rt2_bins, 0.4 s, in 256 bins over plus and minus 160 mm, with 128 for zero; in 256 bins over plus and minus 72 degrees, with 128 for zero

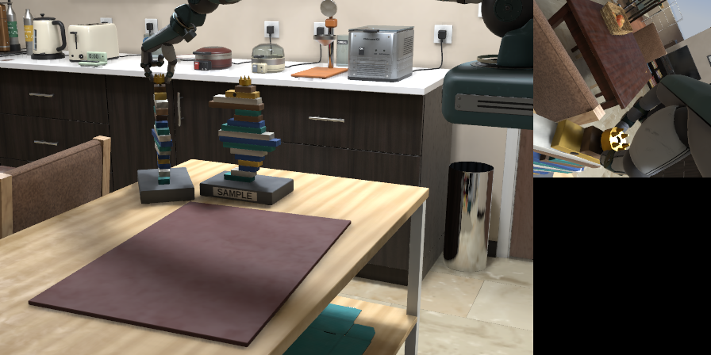R 881 -56 292, 16 -25 -96, 96 25 9, 12, tips 15 28 124, 16 66 125, 7 44 68. Base. Camera -121 1377 526, 43 -86 -27, -90 -44 -1

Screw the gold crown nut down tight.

0 128 127 128 174 136 77 255 128 128 128 128 128 128 128 128 125 128 128 128
